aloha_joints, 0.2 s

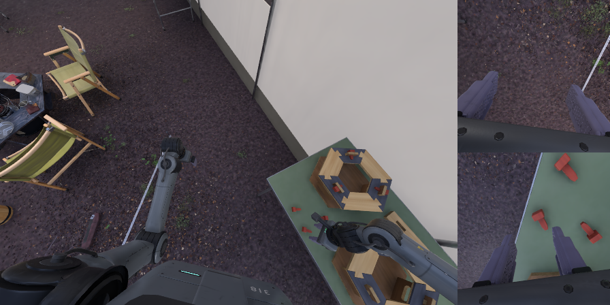R joints 13 86 -59 127 -55 -26 -126, 198 -383 901, -6 3 -100, 91 -40 -7, 50. L joints -3 1 4 104 6 -100 -10, 410 285 876, 0 0 -100, 0 100 0, 94. Torso joints 549. Base. Camera 214 11 1656, 35 7 -93, 19 -98 0
[-0.061, 0.015, 0.067, 1.808, 0.102, -1.749, -0.166, 1.00, 0.222, 1.496, -1.034, 2.213, -0.954, -0.455, -2.193, 0.53, 0.549, 0.000, 0.000, 0.000]

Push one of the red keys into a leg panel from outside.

[-0.060, 0.014, 0.067, 1.807, 0.102, -1.748, -0.167, 1.00, 0.177, 1.405, -1.078, 2.136, -0.838, -0.565, -2.509, 0.53, 0.549, 0.000, 0.000, 0.000]
